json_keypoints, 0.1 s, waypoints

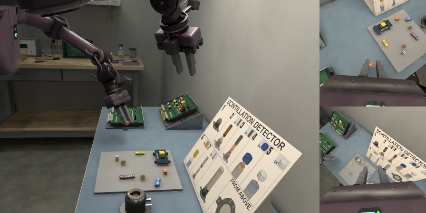R 567 -232 1192, 43 26 -87, 52 -85 0, 31. L 498 130 910, 31 -40 -86, -79 -62 1, 20. Base. Camera 226 -865 1321, 37 87 -32, 93 -38 4
{"right": {"points": [515.8, -262.3, 1295.5, 554.1, -209.9, 1191.5, 580.5, -253.3, 1191.7]}, "left": {"points": [461.5, 177.9, 1013.8, 482.8, 117.8, 910.2, 513.8, 142.3, 910.0]}, "base": [0.0, 0.0, 0.000]}

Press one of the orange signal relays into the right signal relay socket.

{"right": {"points": [516.2, -263.5, 1295.3, 554.3, -210.4, 1191.5, 580.6, -253.8, 1191.4]}, "left": {"points": [469.8, 246.9, 1012.5, 508.1, 199.6, 908.7, 521.3, 214.6, 908.6]}, "base": [-0.3, -0.1, 0.000]}
